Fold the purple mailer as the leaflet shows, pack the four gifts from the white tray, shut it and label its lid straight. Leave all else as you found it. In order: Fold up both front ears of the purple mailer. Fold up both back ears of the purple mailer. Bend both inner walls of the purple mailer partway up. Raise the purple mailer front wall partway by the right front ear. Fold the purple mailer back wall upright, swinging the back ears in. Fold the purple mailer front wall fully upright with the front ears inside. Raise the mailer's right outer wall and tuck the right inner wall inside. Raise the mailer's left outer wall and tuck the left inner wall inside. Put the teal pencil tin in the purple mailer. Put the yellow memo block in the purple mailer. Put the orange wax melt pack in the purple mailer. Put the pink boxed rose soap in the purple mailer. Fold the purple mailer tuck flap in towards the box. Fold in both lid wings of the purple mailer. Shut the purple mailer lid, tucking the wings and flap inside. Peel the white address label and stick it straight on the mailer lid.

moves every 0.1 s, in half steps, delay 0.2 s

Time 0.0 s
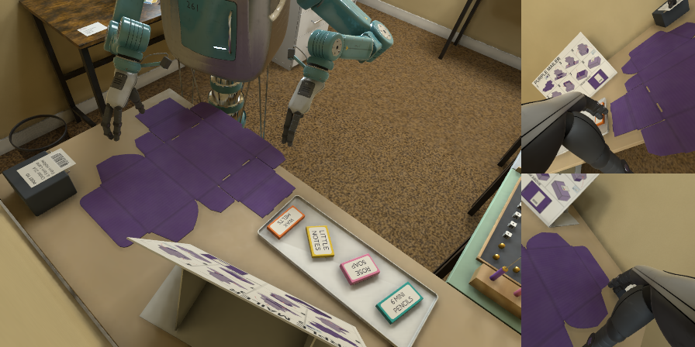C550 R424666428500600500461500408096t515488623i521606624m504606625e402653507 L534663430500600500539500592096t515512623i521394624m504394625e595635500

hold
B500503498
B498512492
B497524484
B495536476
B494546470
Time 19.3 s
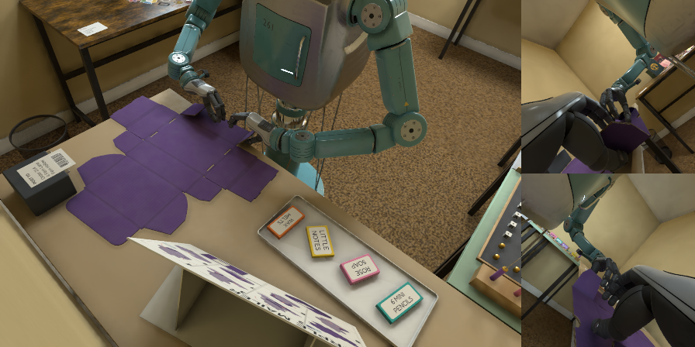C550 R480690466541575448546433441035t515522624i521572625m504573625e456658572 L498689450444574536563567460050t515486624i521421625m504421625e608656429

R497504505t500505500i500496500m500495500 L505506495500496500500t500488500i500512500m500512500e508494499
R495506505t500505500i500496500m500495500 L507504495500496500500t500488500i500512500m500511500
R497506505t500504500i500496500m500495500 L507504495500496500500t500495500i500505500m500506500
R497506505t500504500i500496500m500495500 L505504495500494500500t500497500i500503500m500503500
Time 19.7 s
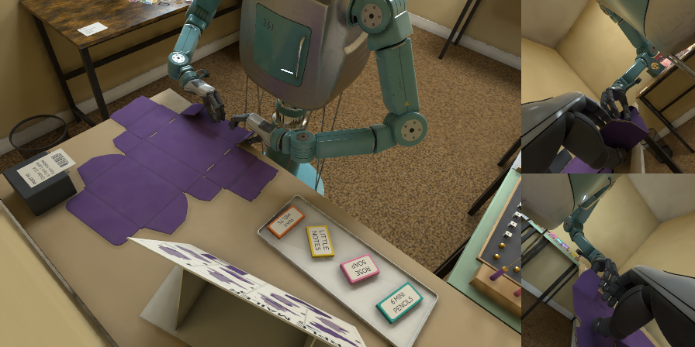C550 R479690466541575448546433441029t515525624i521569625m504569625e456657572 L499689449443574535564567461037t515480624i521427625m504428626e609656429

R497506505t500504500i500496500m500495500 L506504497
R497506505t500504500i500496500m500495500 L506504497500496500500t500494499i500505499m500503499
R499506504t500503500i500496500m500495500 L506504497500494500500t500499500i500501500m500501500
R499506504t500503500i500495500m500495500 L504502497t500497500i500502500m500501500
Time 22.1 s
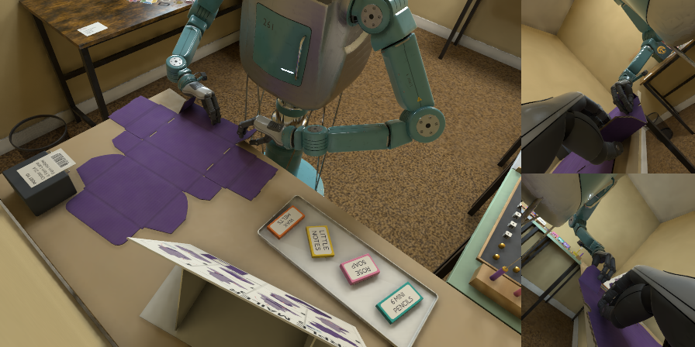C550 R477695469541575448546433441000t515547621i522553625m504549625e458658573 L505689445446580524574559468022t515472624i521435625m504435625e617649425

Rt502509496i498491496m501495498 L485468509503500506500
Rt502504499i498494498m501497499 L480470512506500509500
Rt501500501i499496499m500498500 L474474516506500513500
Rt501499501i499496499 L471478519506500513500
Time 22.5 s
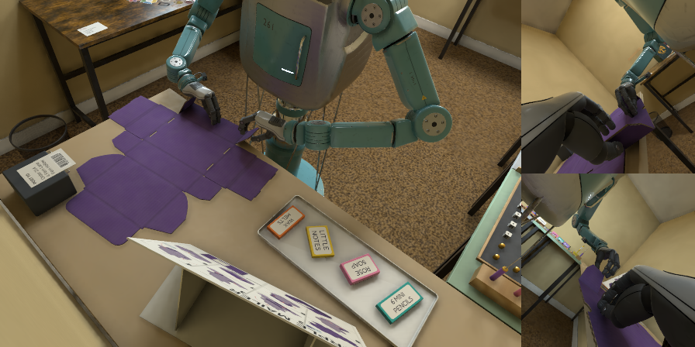C550 R477695469541574447546433441000t515548621i522552625m504549624e458658573 L505684444446581524574559468022t515472624i521435625m504435625e617646422

Rt501500501i499495498 L467484522504500510500
L464490524t500499500e470514493
L464500524e466512489
L465506522e465516496
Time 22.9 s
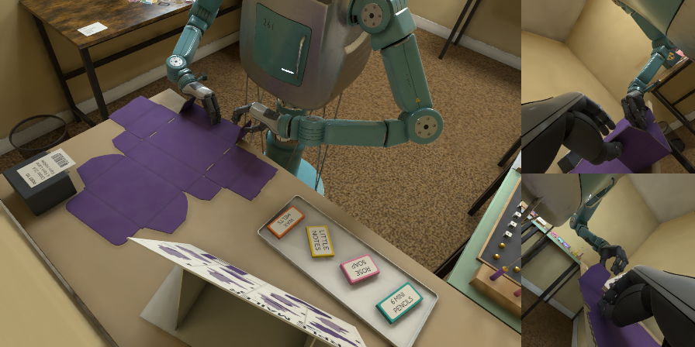C550 R477695469541574447546433441000t515547622i522554626m504549625e458658573 L499679448439575527569566470023t515473624i521435625m504435625e614650425

L467514522
L467520522t500498500
L471526519
L474530516
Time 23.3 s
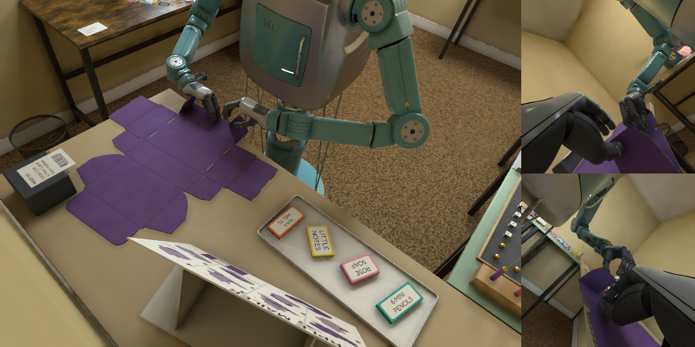C550 R477695469541574447546433441000t515547622i522555626m504549625e458658573 L491680453439575527569567470022t515472624i521435625m504435625e607654424

L480534513
L486534511
L491530506
L494522503
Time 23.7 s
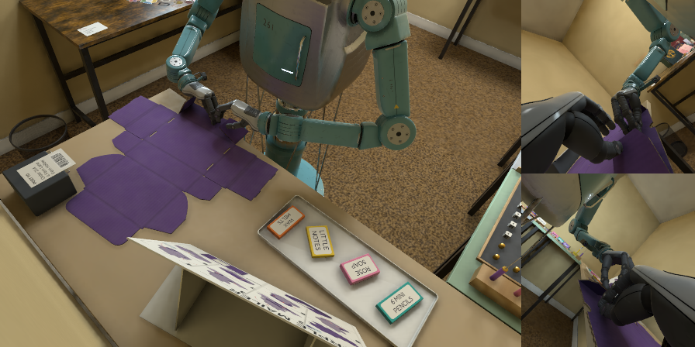C550 R477695469541574447546433441000t515547622i522555626m504549625e458658573 L486686457439575527568567470021t515471624i521435625m504435625e601658427

L498514500t500501500
L498510500t500503501
L498508500t500505502
Lt499507502
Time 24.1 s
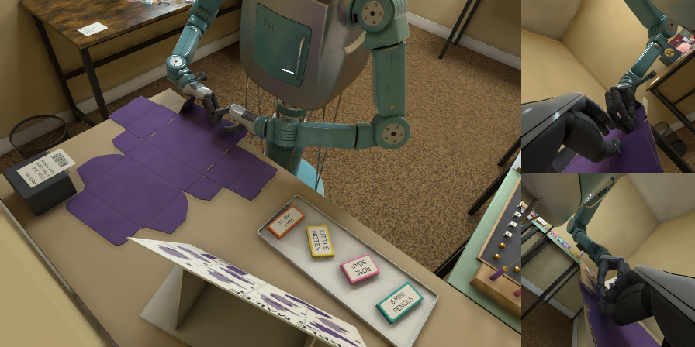C550 R477695469541574447546433441000t515547622i522555626m504549625e458658573 L485690458439574527568567470017t515467623i521435625m504435625e599660430

Lt499508502
Lt499510502
Lt499511502
Lt499512502
Lt499513502
R498498500t501499500i499495498m500499499 Lt498513502
R492478501500496500500t500493501i499500499m500505500 Lt498514502
R481456505500494500500t500485502i500508500m500511501 Lt498515502
R471444509500490500500t500483502i500511500m500514501
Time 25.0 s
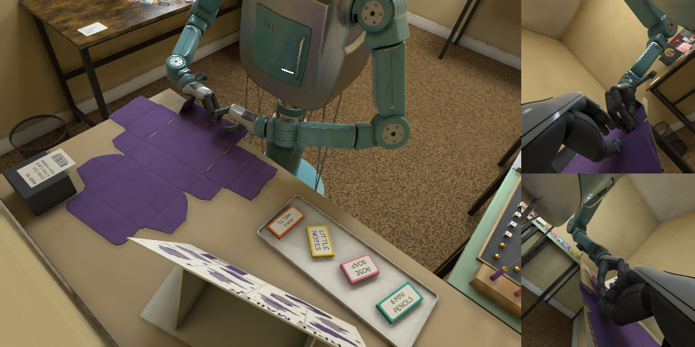C550 R477695469541575447546433441000t515547622i521554626m504549625e458658573 L484690458439574527568567471018t516467623i521435625m504435625e599660430

R464442512500486500500m500512500 Lt498516502
R454440516500484500500e451468496
R445442521500484498500e451464498 Lt498517502
R432448530500490498500
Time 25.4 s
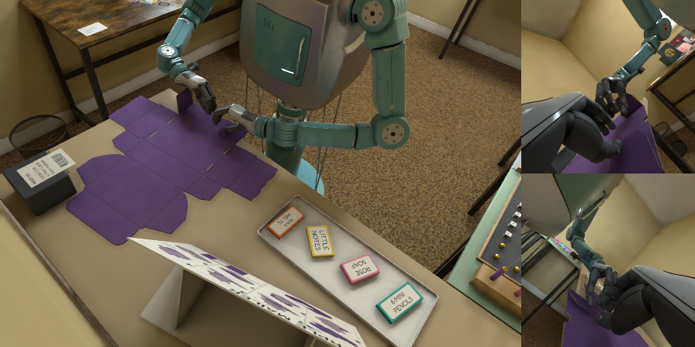C550 R472684471544575450550434444017t515531624i521564625m504562626e451654574 L484690458439574527568567471019t516469623i521435625m504435625e599660430

R425460535500494500500 Lt498518502
R423476539 Lt498518503
R423490539
R425500539 Lt497519502
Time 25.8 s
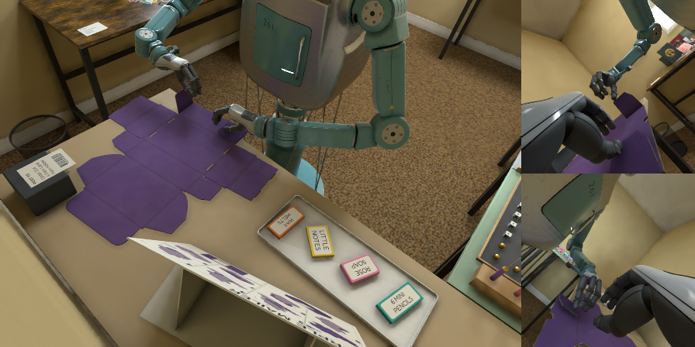C550 R459673477548575454554433449021t515529624i521565625m504565625e443646575 L484690458439574527568567471019t516469623i521435625m504435625e599660430

R439504533 Lt497519502
R466504518
Lt497520502
hold
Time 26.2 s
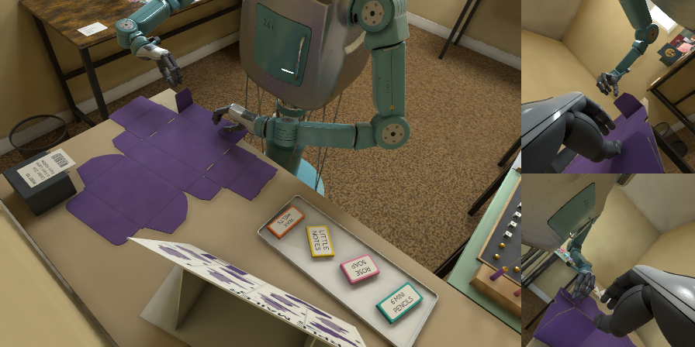C550 R444672485549574454554433449021t515529624i521565625m504565625e440643576 L484689458439574527568567471020t516470624i521435625m504435625e599660430

Lt497521502
hold
Lt497521502
hold
R500502498 Lt497522501
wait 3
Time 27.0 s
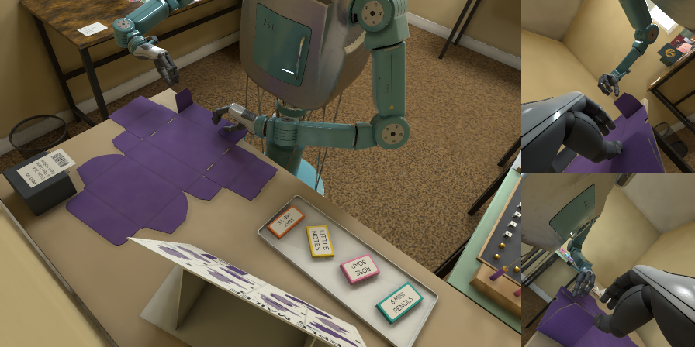C550 R443672486548575454554433449021t515529624i521565625m504565625e440642576 L484689458438574527568567471020t515470624i521435625m504435625e599660430

R511518492507500507500 Lt497522502
R522534484514500514500
R525538482515500516500
R523538482513502516500e495498495 L504510497
R522536484512502512500 L509492494
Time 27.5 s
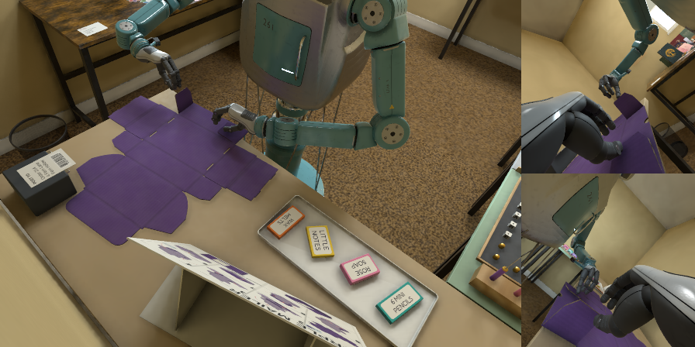C550 R445676484545579458557439446021t515529624i521565625m504565625e440643576 L484689458438574527568567471021t515471624i521435625m504435625e599660430

R518532487510500511500 L518470489
R513520492 L523450482497500496500
R507506495 L525436478497500492500t499505499
R510500496 L527430469496502487500t501491499
